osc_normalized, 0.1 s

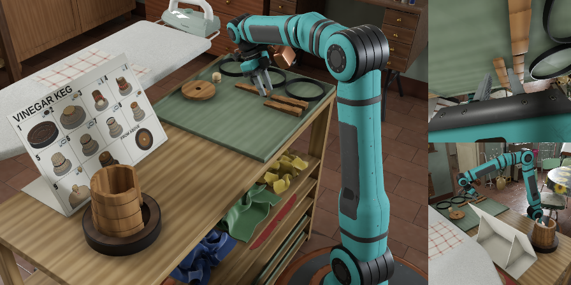R 596 -299 64, -46 -3 -89, 6 -100 0, 35. Camera -172 965 938, 49 -63 -60, -79 -62 0

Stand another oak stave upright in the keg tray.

[-0.008, 0.005, -0.040, 0.000, 0.000, 0.000, 0.36]
